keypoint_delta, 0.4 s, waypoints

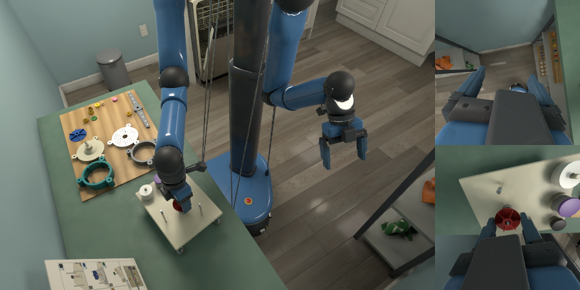R -147 789 414, 0 100 1, -64 0 77, 55. L 344 663 474, 22 88 -42, -97 15 -19, 94. Base. Camera 930, -3 78 63, 100 4 0

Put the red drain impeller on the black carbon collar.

R500510500495500506505500494 L500500500 B500500500
